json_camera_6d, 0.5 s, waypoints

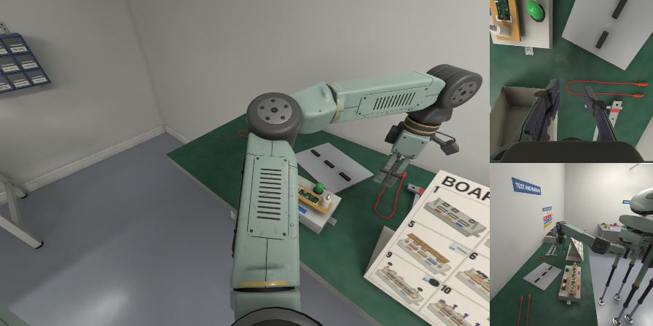R 401 31 550, 0 75 66, 61 -52 59, 42. Base. Head 23 41. Camera 534, 0 -75 -66
{"arm": {"position": [0.401, 0.031, 0.550], "rotation": [-0.790, -0.407, 0.458, 0.613, -0.522, 0.593], "gripper": 0.042}, "base": [0.000, 0.000, 0.000], "head": [0.400, 0.720]}

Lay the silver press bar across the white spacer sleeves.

{"arm": {"position": [0.401, 0.032, 0.550], "rotation": [-0.785, -0.408, 0.466, 0.619, -0.515, 0.592], "gripper": 0.042}, "base": [0.113, -0.044, -0.159], "head": [0.400, 0.720]}
